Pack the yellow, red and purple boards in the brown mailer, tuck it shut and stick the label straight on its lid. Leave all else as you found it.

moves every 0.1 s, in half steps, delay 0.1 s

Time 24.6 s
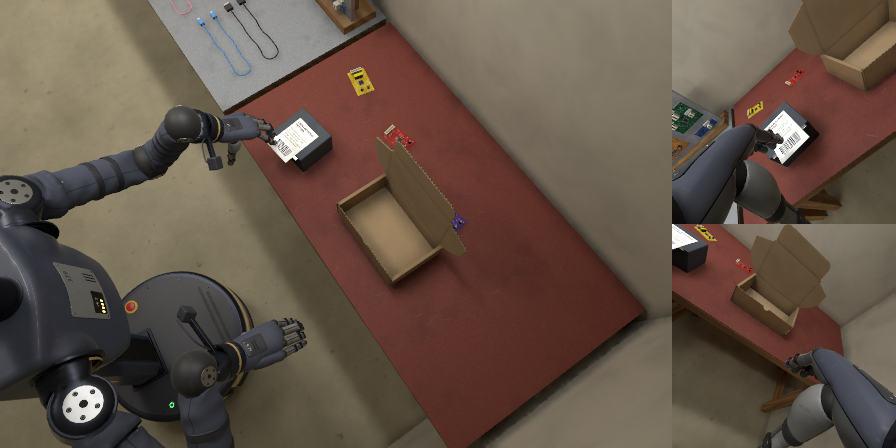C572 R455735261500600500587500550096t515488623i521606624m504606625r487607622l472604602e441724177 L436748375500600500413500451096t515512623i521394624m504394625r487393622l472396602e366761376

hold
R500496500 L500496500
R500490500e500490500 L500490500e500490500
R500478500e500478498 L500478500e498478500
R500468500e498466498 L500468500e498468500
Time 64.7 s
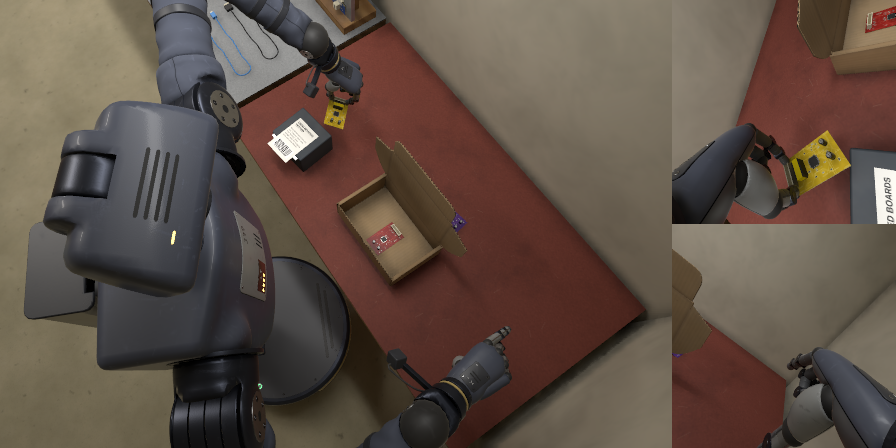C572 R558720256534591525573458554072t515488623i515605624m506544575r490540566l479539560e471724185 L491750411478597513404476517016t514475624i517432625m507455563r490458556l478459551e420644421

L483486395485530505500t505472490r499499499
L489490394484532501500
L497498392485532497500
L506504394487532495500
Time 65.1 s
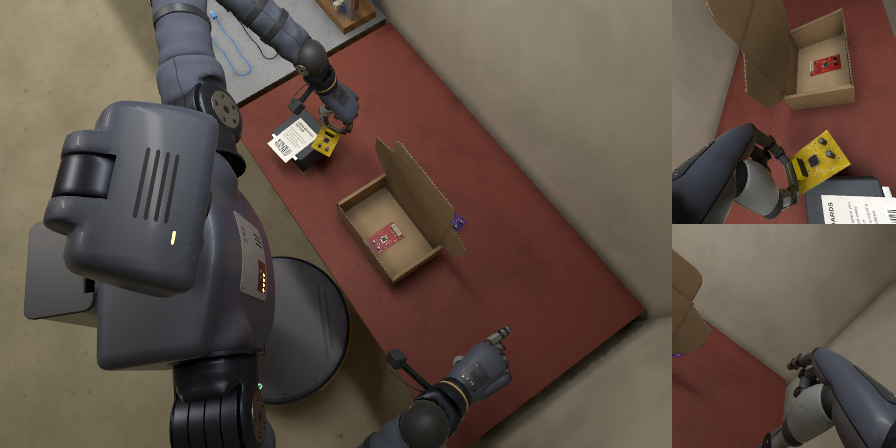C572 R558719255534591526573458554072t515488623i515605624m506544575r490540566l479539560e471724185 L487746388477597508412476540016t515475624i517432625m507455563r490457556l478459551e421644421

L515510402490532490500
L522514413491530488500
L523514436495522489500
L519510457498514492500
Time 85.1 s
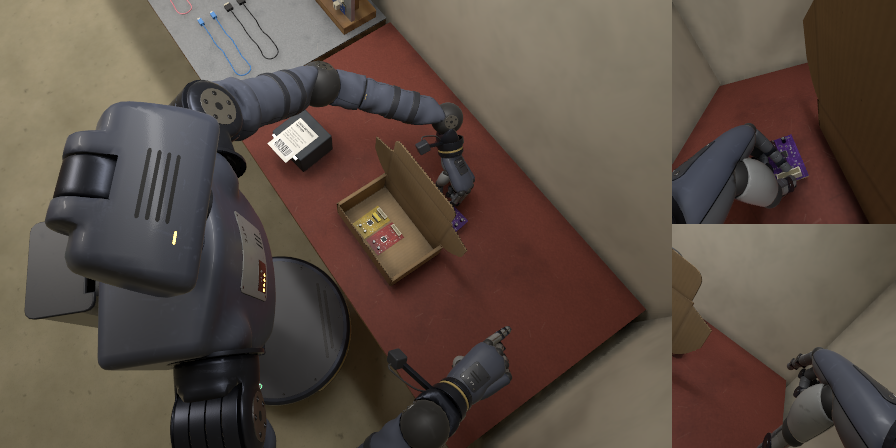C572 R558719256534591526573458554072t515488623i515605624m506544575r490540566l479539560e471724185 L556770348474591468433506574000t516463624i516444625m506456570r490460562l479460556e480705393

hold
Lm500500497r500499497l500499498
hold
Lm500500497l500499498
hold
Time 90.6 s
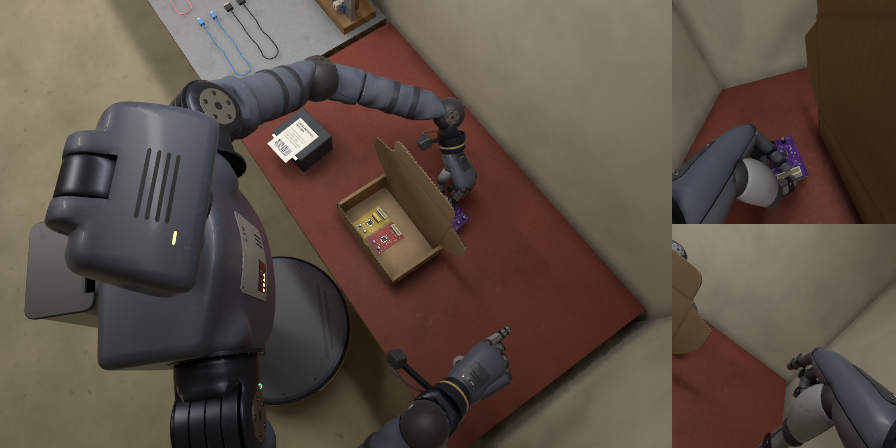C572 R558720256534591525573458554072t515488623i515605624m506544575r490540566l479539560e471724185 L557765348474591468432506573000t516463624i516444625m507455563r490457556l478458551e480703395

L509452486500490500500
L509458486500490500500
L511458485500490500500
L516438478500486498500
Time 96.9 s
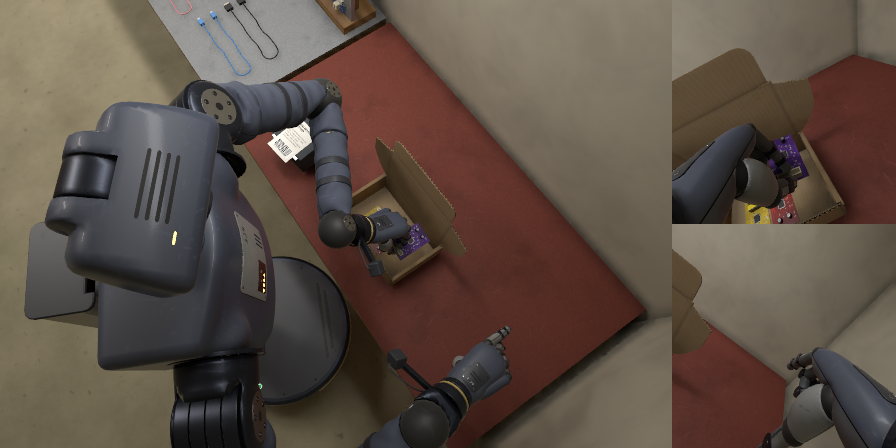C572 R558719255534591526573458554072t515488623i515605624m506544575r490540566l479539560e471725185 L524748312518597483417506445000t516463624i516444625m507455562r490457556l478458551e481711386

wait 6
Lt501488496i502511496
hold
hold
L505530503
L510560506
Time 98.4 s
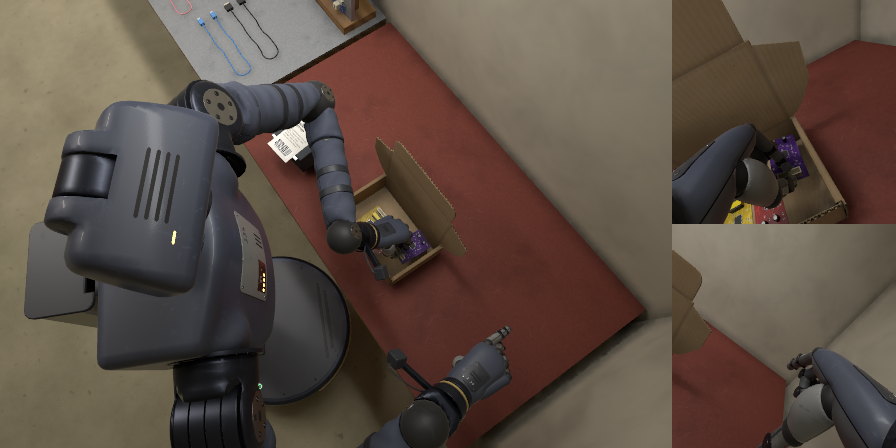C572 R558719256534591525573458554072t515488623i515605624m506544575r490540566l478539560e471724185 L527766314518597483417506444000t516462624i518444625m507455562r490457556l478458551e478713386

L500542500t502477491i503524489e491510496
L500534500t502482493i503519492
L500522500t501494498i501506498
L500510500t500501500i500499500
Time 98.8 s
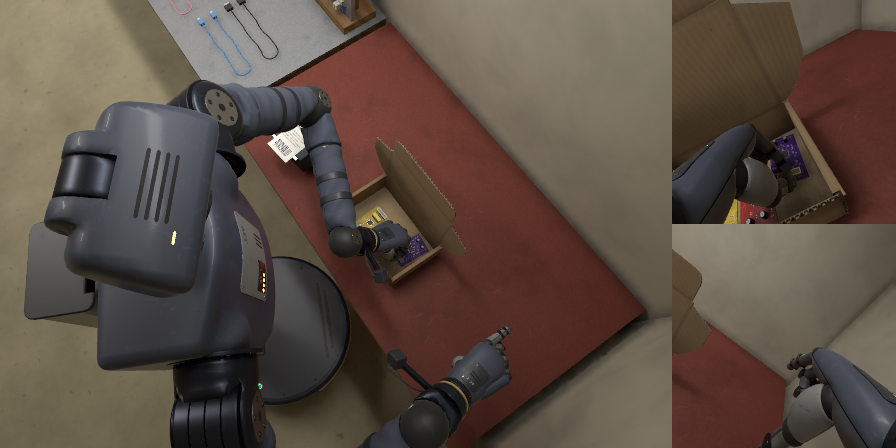C572 R558720255534591526573458554072t515488623i515605624m506544575r490540566l479539560e471724185 L527775314518597483417506444000t516462624i516444625m507455562r490457556l478458551e475716385

Lt500502500i500497500
Lt500503500i500497500
Lt500504500i500496500
L500494500t500505500i499495500m500501505r500502503l501502502
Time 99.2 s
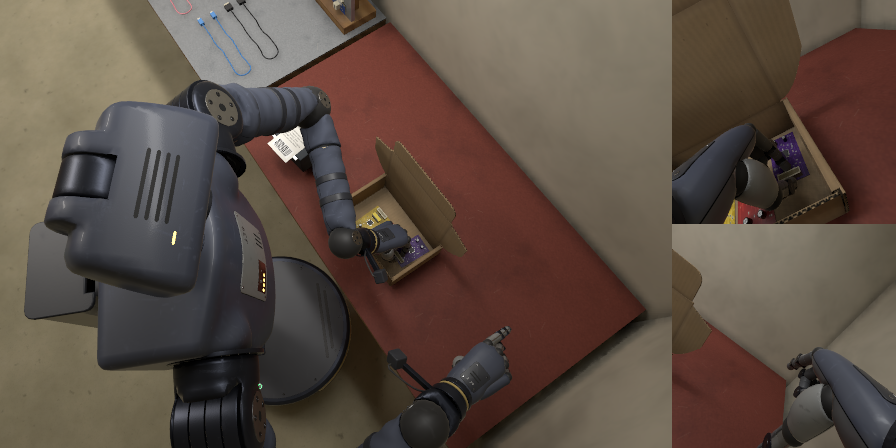C572 R558719255534591526573458554072t515488623i515605624m506544575r490540566l479539560e471724185 L527775314519597483417506444002t516465624i516441625m507455562r490457556l478458551e475716385

L500472500m500501504r500501503l500501503
L500444500m500501507r500502506l501502506
L500420500t500501500m500500504r500501503e517480513
L500408500500502500500r500500502l500500502e523474513
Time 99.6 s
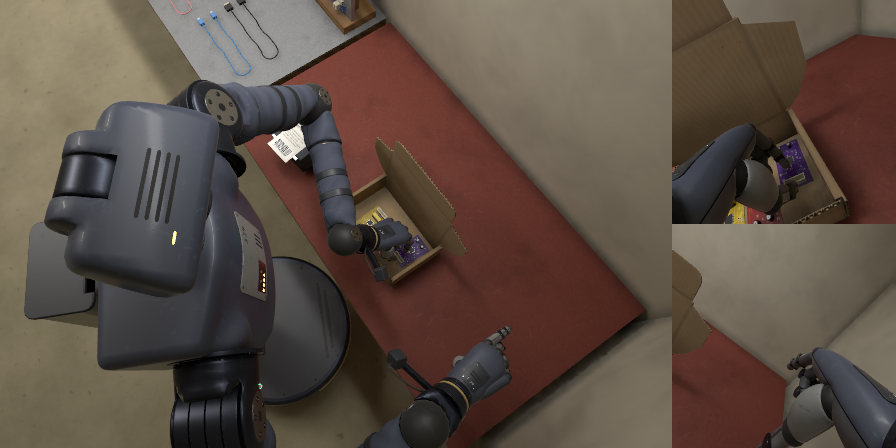C572 R558719256534591526573458554072t515488623i515605624m506544575r490540566l479539560e471724185 L527767314519597483417506444008t515470624i515436625m507456568r490459561l479460556e476715386

L502424500502514502500m500500502r500500502l500500502e522468518
L504446499507526503500t500503500i500498500m500500502e519466522
L504462499509532502500r500500502e516464525
L503470497509534502500m499500502r500500502l500500501
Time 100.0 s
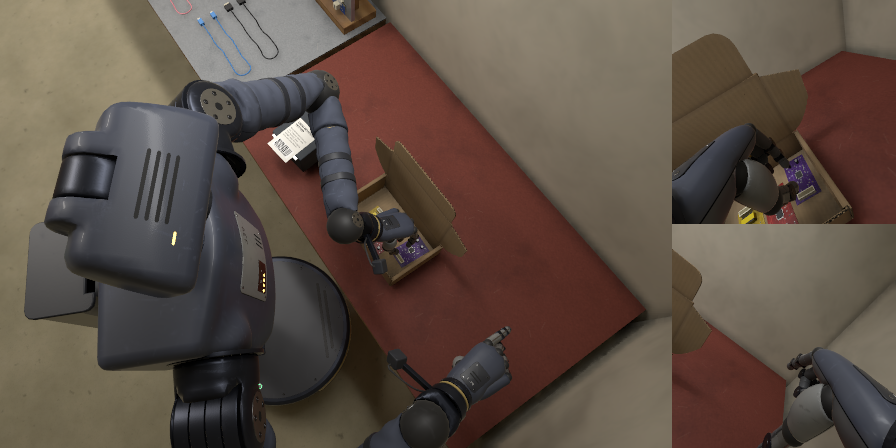C572 R558720255534591526573458554072t515488623i515605624m506544575r490540566l479539560e471724185 L527753314516597484411507456010t515471624i516435625m507456571r490459563l478461558e480709390

L503474497509536502500m499500502r500500502l500500501
L503476497506536501500t500502500i500498500m500500502
L502476498506536501500m500500502r500501501
L502478498506536501500r500501501
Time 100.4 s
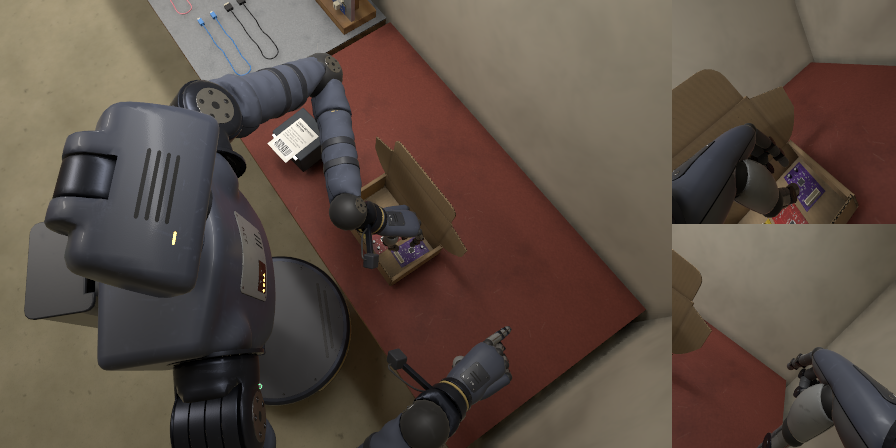C572 R558719255534591526573458554072t515488623i515605624m506544575r490540566l479539560e471724185 L528747314511598486402508481013t515473624i516433625m506456573r490459565l478461559e482702395

L503480497506536501500e507460523
L503482497506536501500t500503500i499497500
L502482498506536501500
L502482498506536499500
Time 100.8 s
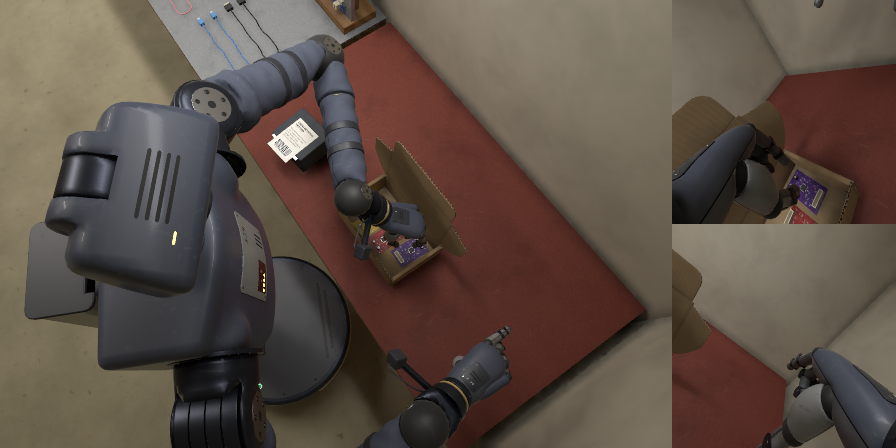C572 R558720255534591526573458554072t515488623i515605624m506544575r490540566l479539560e471725185 L528743313507599489401508508016t515475624i515431625m506456574r490460566l478461559e483694400

L500480500506534499500
L498478500506532499500
L498480500504526499500
L497482503504520499500t500501500i500499500
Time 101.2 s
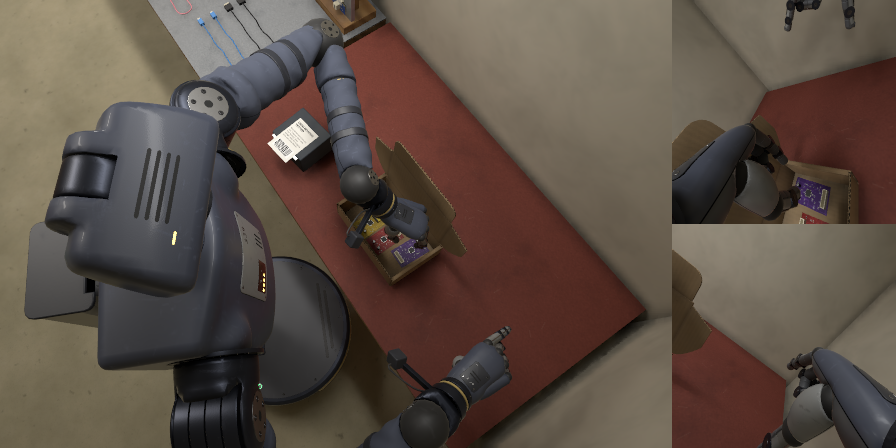C572 R558719256534591526573458554072t515488623i515605624m506544575r490540566l479539560e471725185 L528739313506600492406508532019t515477624i515430625m506456574r490460566l478461559e483687404

L493472508503522497500
L490458512503528497500e489450525
L489450517503528497500
L487450517503524495500
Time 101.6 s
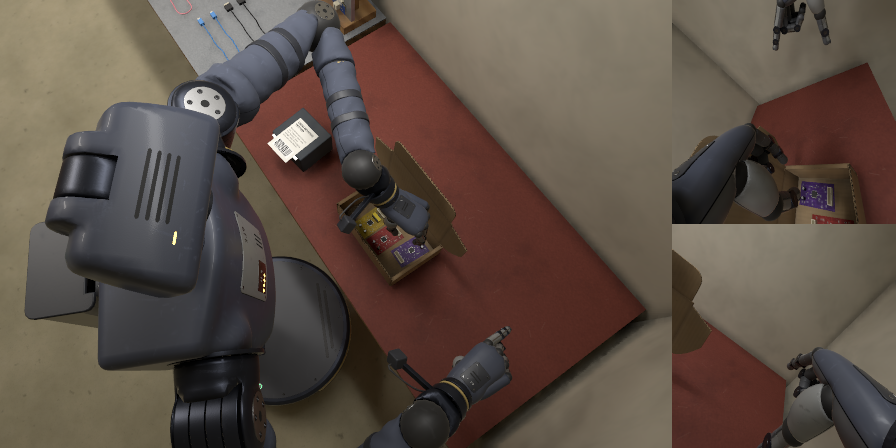C572 R558719256534591526573458554072t515488623i515605624m506544575r490540566l478539560e471725185 L527732315506600494413508549020t515478624i515429625m506456574r490460566l478461559e481680408

L490468510
L497488503502504500500
hold
hold
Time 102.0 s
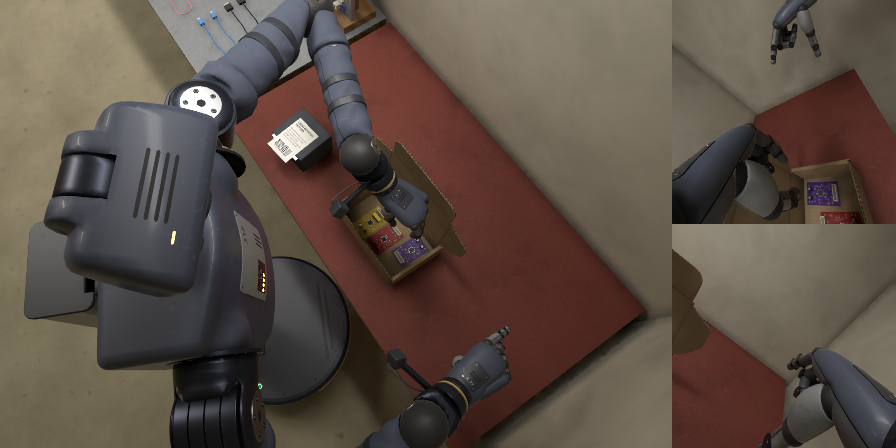C572 R558719256534591526573458554072t515488623i515605624m506544575r490540566l479539560e471725185 L525726317508600495418509556020t515478624i515429625m506456574r490460566l478461559e479673411

hold
hold
hold
hold
hold
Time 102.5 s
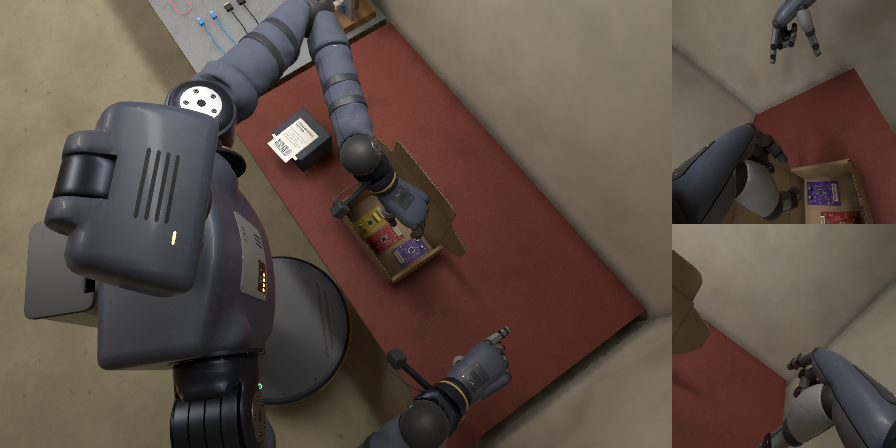C572 R558719256534591526573458554072t515488623i515605624m506544575r490540566l478539560e471724185 L525727317507600495417509556020t515478624i515429625m506456574r490460566l478461559e479673411

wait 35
B498500505
B492500517
B485500533
R495496503 L495498503 B478499547
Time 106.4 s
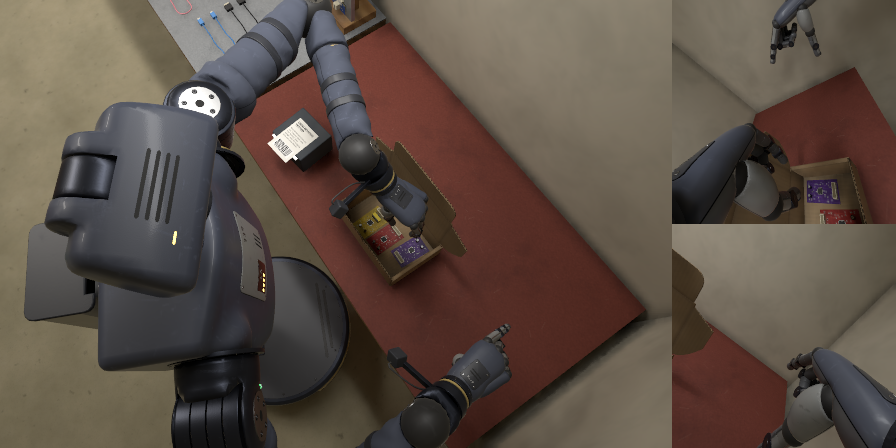C572 R558720258533591526572458555072t515488623i515605624m506544575r490540566l479539560e472724185 L524727318507600495416509554020t515478624i515429625m506456574r490460566l478461559e475673411

L493496504 B472499559
L495498503 B468498567
R498500500 B466498573
B465498575
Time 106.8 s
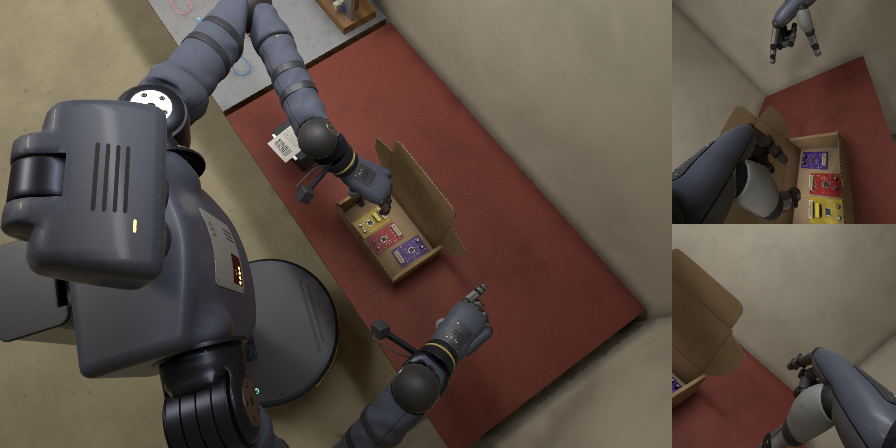C572 R549719277529591531562458566072t515488623i515605624m506544575r490540566l479539560e476725191 L505727331508600496409509540020t515478624i515429625m506456574r490460566l478461559e443673415

B465498572
B468498568
B472498559
B477499547
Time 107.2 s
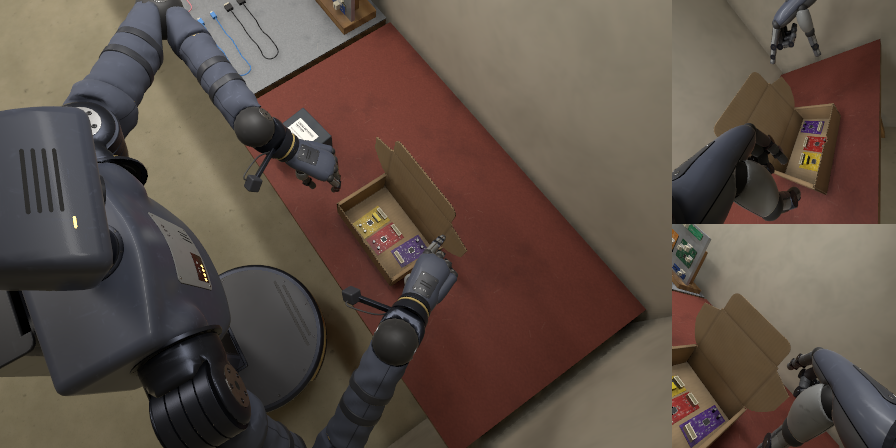C572 R533719299521591536546458578072t515488623i515605624m506544575r490540566l478539560e480725200 L479726343509600498402509520020t515478624i515429625m506456574r490460566l478461559e400673411

R504502499 B484499532
B491499518
R506502499 L506500499
R504502499
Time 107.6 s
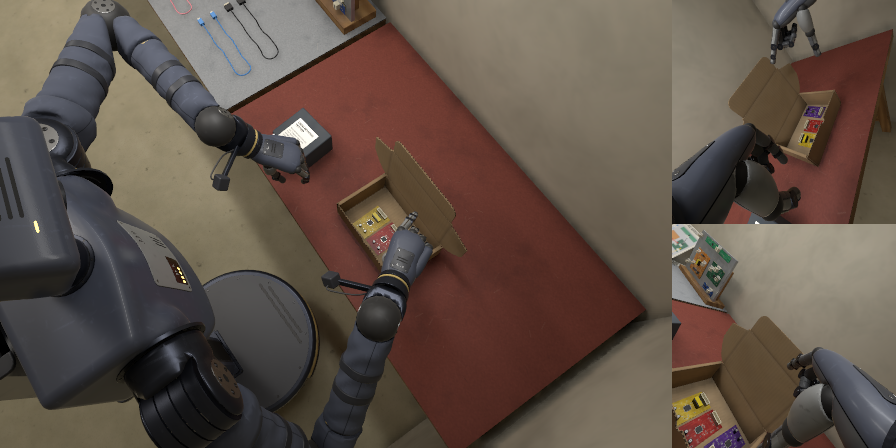C572 R523719308518591539538458582072t515488623i515605624m506544575r490540566l479539560e482725204 L465726346509600499401509509020t515478624i515429625m506456574r490460566l478461559e379673406

hold
hold
hold
B500500500
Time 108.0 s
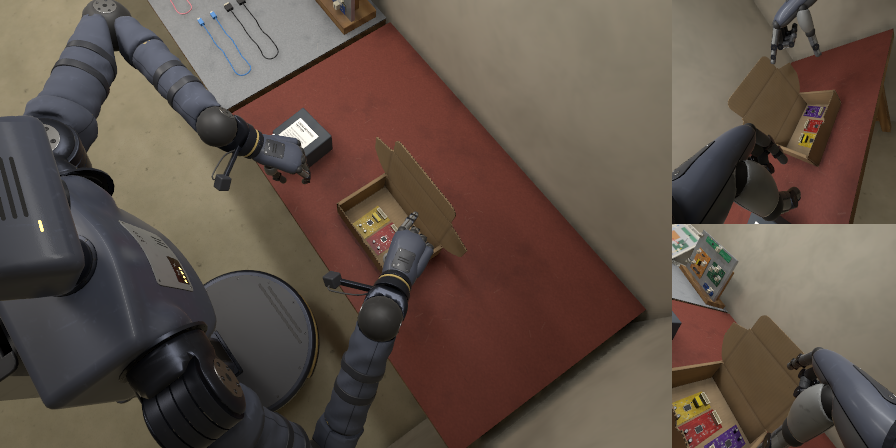C572 R524720308517591539538458582072t515488623i515605624m506544575r490540566l478539560e482725204 L466726346509600499401509509020t515478624i515429625m506456574r490460566l478461559e380673406

hold
R502508500e500508500 L500508500e500508500
R500522500e500522500 L500522500e500524500
R498538500e498536500 L500540500e500538500
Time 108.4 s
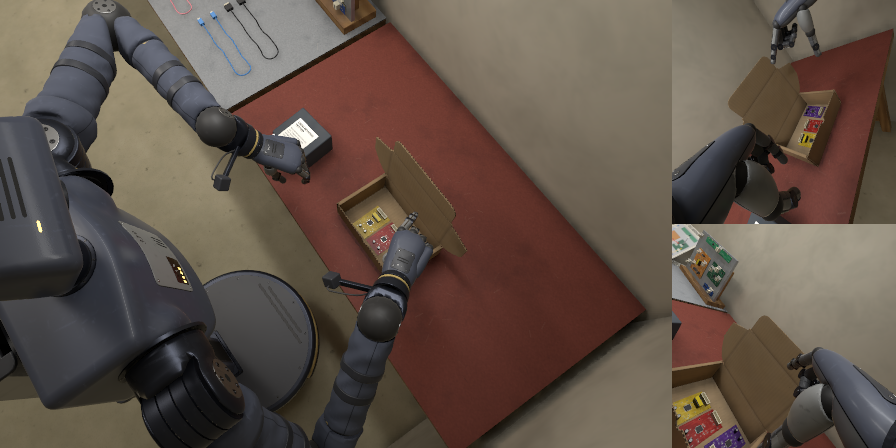C572 R524720308517591539538458582072t515488623i515605624m506544575r490540566l478539560e482725204 L466727346509600499401509509020t515478624i515429625m506456574r490460566l478461559e380674406

R500550500e496542499 L500550500e500546500
R500550500e495544497 L500550500e500546500
R500546500e498542498 L500544500e500544500
R500534500e504540501 L500534500e500538500
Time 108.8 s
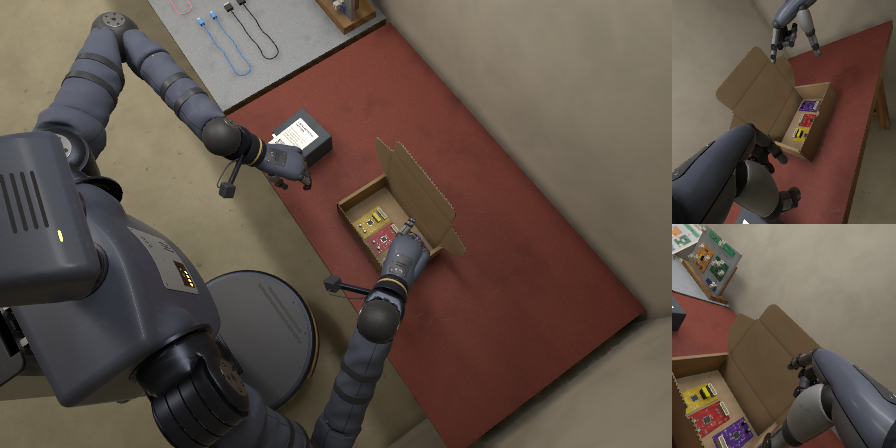C572 R524730308517591538538458582072t515488623i515605624m506544575r490540566l478539560e481733204 L466737346509600499401509509020t515478624i515429625m506456574r490460566l478461559e380683406

R500518500e507532505 L500520500e500526502
Re507514503
hold
hold
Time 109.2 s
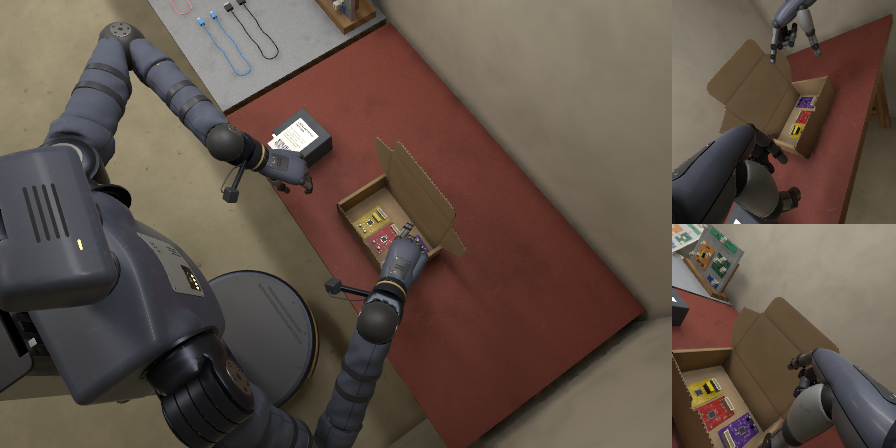C572 R524734308517591539538458582072t515488623i515605624m506544575r490540566l479539560e482740204 L466742346509600499401509509020t515478624i515429625m506456574r490460566l478461559e380689406

hold
R500502500
L500500500
hold
hold
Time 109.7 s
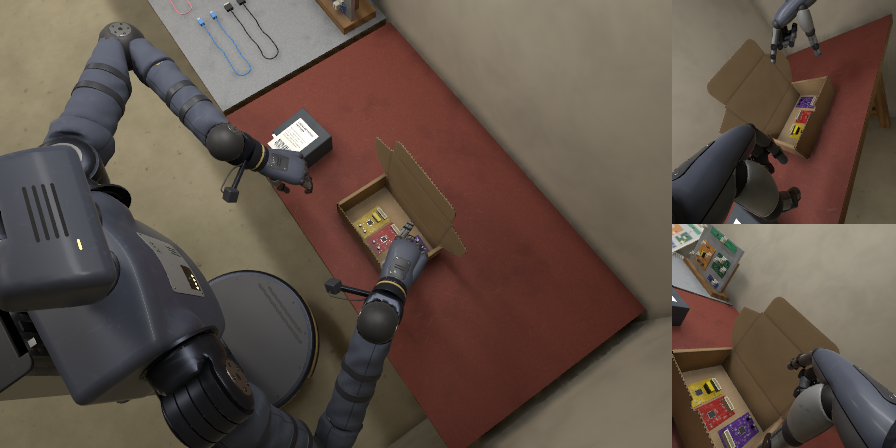C572 R524735308517591539538458582072t515488623i515605624m506544575r490540566l479539560e482739204 L466741346509600499401509509020t515478624i515429625m506456574r490460566l478461559e380688406

hold
R504494499498488492500t500503501i500498501 L520480506502510502500
R510490500497478486500t500504501i500495502 L542458513502520502500
R515488501498472482500t500504501 L561440517504528501500
R515486503498468480500t500503501i500493502 L570430520505532503500
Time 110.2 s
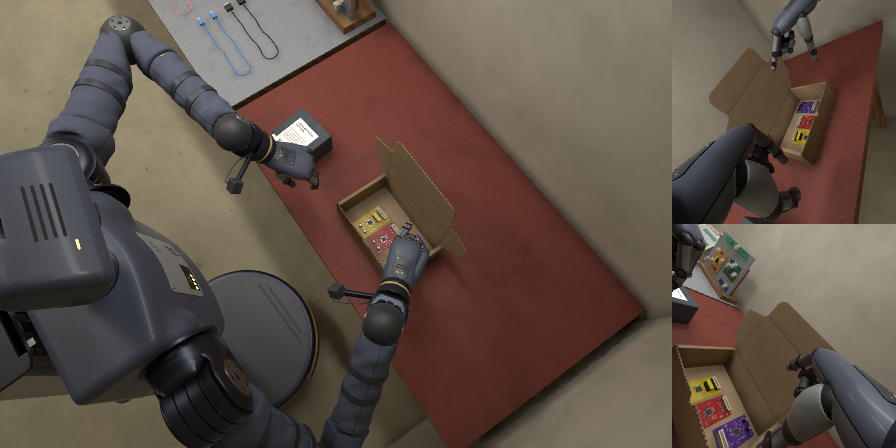C572 R525733308519590539526457586067t515491624i515602625m506544575r490540566l479539560e485737202 L471736348508600500402508519020t515478624i515429625m506456574r490460566l478461559e383685406

R515486501496468480500t500516503i500481503m500500497r500500498l500501498 L570426520506536501500
R516486500496468482500t500505500i500497500m500500499r500500501l501500500 L566428520506536499500
R516486500496468482500i500501498r500500501 L558436520503536497500
R518486500496468482500t500500498i500505498m500500502r500500501l500500501 L553444519503536495500
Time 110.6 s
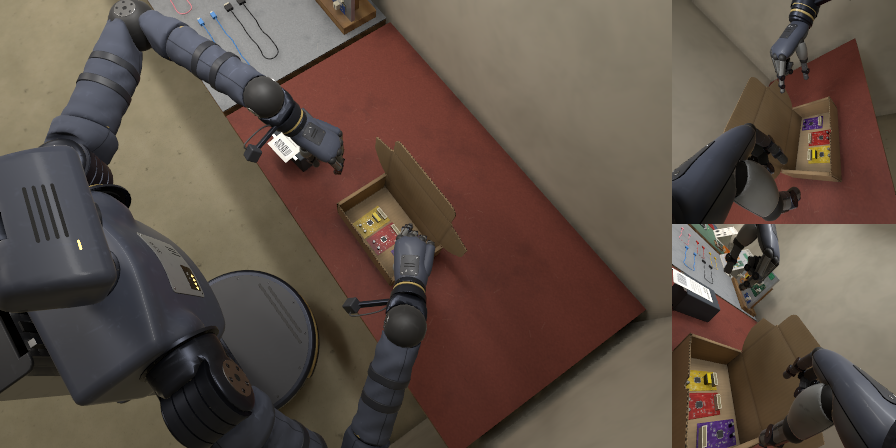C572 R529730308522588542499458591052t515501626i515591627m506544573r490540566l479539559e494728198 L486721352508600502410506544020t515478624i515429625m506456574r490460566l478461559e393674406

R518486500496468482500i500499499m500500501 L549452518505538493500
R519486502496468482500t500504500i500495500 L545460519505536493500
R519488502494468483500t500505500i500495500 L538468516504534491500
R521488502494468483500t500506500i500495500 L530478516504532491500
